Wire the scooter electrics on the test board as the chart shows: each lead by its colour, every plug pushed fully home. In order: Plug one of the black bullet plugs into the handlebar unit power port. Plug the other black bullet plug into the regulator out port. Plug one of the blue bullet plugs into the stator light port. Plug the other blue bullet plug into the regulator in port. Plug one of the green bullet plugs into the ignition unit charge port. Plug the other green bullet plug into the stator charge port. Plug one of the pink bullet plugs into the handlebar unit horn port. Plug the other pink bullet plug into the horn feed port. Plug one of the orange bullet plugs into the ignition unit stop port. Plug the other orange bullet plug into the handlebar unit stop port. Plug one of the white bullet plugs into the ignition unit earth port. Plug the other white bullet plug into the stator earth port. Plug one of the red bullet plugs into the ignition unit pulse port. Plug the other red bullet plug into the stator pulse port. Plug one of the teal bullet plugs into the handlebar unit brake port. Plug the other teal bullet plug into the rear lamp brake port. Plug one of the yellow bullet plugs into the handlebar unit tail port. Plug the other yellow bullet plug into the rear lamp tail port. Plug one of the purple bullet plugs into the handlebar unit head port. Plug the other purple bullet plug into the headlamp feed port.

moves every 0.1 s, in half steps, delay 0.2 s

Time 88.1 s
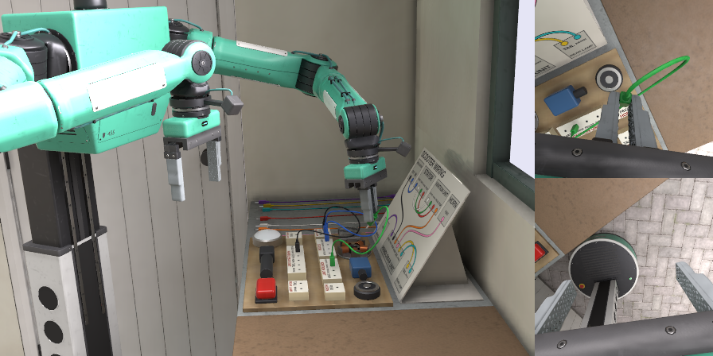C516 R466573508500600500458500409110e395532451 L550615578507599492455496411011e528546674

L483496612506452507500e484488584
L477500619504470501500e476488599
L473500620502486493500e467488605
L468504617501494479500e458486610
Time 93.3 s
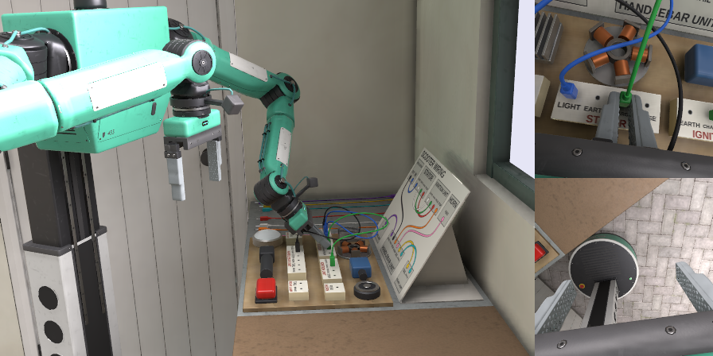C516 R466573508500600500458500409110e395532451 L531657641565576500500500400015e503563718

L494492501
L488482501
L478468503500500502500
L470454505499500504500
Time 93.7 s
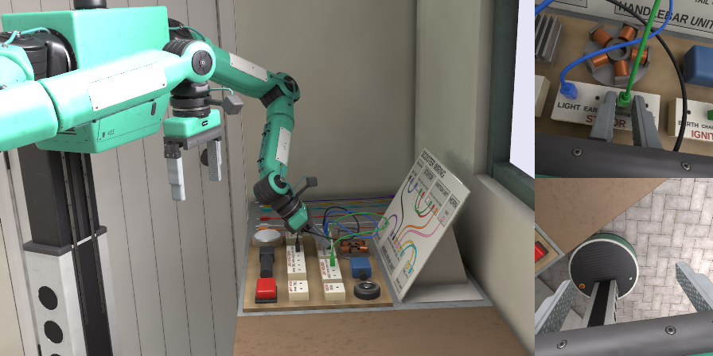C516 R466573508500600500458500409110e395532451 L530655641566575500500500400018e503562718

L466436513500500515500
L467420525501500527506e495432545
L470404536502500541500e488406559
L471396547503500553500e473396567
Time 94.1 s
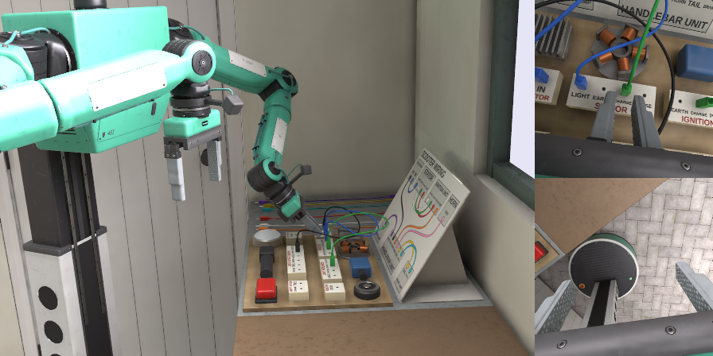C516 R466573508500600500458500409110e395532451 L524644643559580500500500400018e501553726

L469398557503500559500
L465408565501500562500
L460436572500500564500
L458470579500500564500
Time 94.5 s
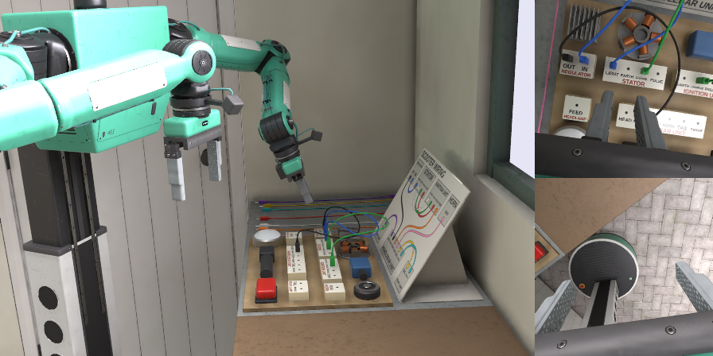C516 R466573508500600500458500409110e395532451 L518623654525597501499502400024e492532740

L458514581500500564500
L460552578500500566500
L466582570500500566500
L470600561501502562500
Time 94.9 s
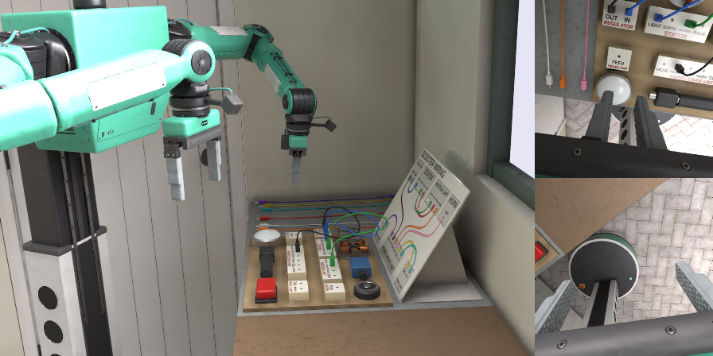C516 R466573508500600500458500409110e395532451 L509620670479598501499501400024e485528746

L469606555500502558500
L467602550501500553500e552564446
L469586539502500541500
L471568526501500527500
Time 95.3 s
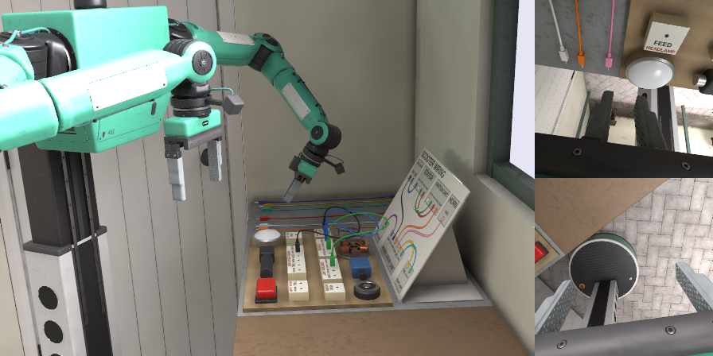C516 R467573508500600500458500409110e395532451 L503642684438578501498500400024e495539737

L475546515501500514500
L483526506501500506500
L490510502
hold
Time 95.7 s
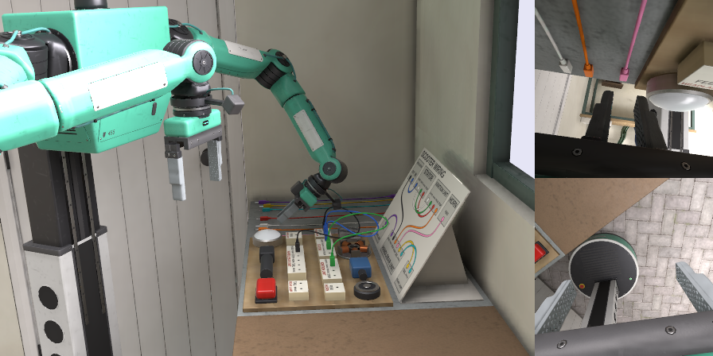C516 R466573508500600500458500409110e395532451 L498655689424565501498500400024e499548731

hold
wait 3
L498498499
hold
hold
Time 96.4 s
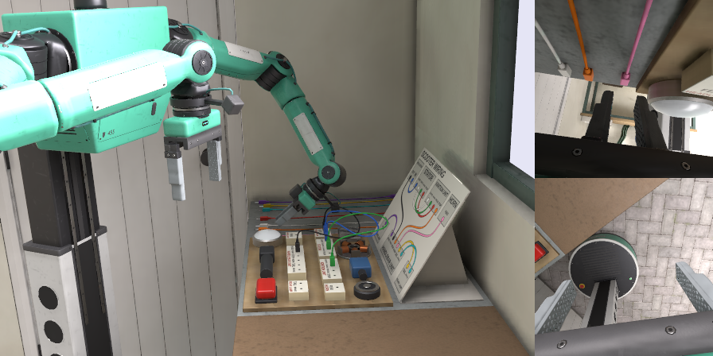C516 R466573508500600500458500409110e395532451 L497656689424565502498500400024e499548731

hold
L480508501500500498494
L461522502499498494500
L451532502500498492500
L449536503500498494500
L465528501501498496500
